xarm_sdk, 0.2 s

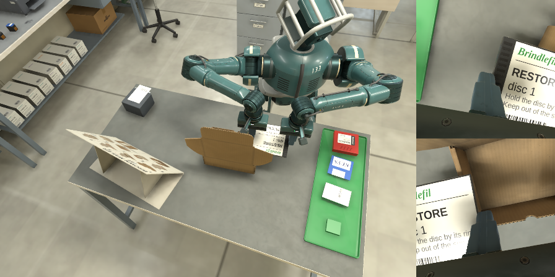R 401 -195 152, -1 1 -100, -14 -99 -1, 0. L 426 -39 154, 0 -1 -100, -10 -100 1, 0. Base. Camera 1025 -218 1059, -54 -14 -83, -12 99 -9
right.set_servo_cartesian([400.9, -195.0, 152.4, -179.2, 0.5, -8.3])
right.set_gripper_position(0)
left.set_servo_cartesian([425.6, -39.3, 153.7, 179.6, 0.1, -5.7])
left.set_gripper_position(0)
base.move(0.0, 0.0, 0.0)

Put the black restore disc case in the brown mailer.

right.set_servo_cartesian([401.2, -185.7, 153.9, -177.1, 0.3, -7.9])
right.set_gripper_position(3)
left.set_servo_cartesian([422.7, -50.0, 155.0, 177.3, 0.0, -6.1])
left.set_gripper_position(2)
base.move(-2.6, -7.9, -0.2)
